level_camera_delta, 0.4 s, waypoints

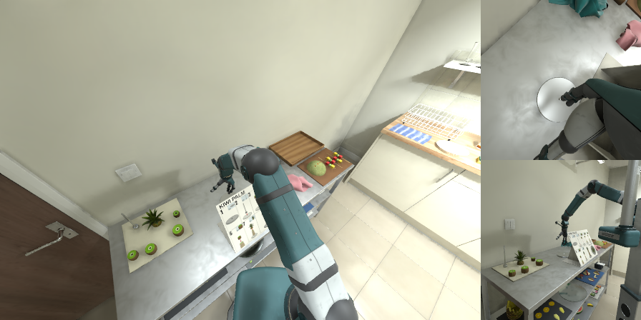R -110 766 529, -54 80 -26, 70 60 39, 96, tips 15 -12 123, 21 106 124, 4 106 125. Base. Camera 918, 0 70 71, 100 0 0

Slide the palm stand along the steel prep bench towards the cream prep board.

R579537529496516498500t500500500i500500500m500500501 B500500500
